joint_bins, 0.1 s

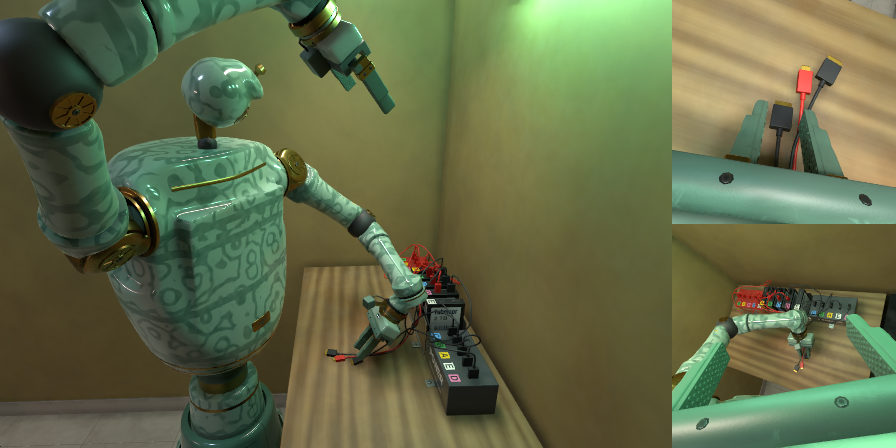R joints 144 26 -87 91 -68 76 4, 383 36 692, 23 68 -69, 80 -54 -27, 110. L joints 35 48 -61 96 119 -101 103, 293 211 43, -49 -37 -79, -59 80 0, 31. Torso joints 364. Base. Camera 645 -542 700, -46 82 -34, 88 48 -2

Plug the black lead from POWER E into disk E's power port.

128 128 128 128 128 128 128 255 127 127 128 126 127 129 127 71 128 128 128 128
